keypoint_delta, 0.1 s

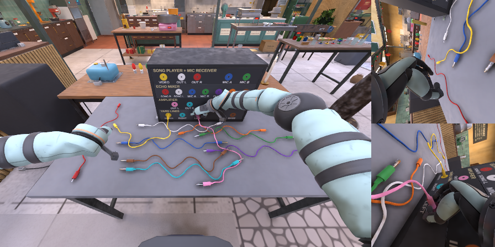R 71 473 524, -5 90 44, -100 -5 0, 13, tips 15 21 90, 14 58 91, 5 37 62. L -334 409 301, -53 84 6, -3 5 -100, 14, tips 14 -21 90, 14 -58 91, 5 -36 63. Base. Head 0 35. Camera 525, 0 71 70, 100 0 0

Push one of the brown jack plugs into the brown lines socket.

R500480487507501500498500501t500500500i500501500m500500500 L500500500500500505500500496t500499500i500500500m500500500 B500500500 E499500
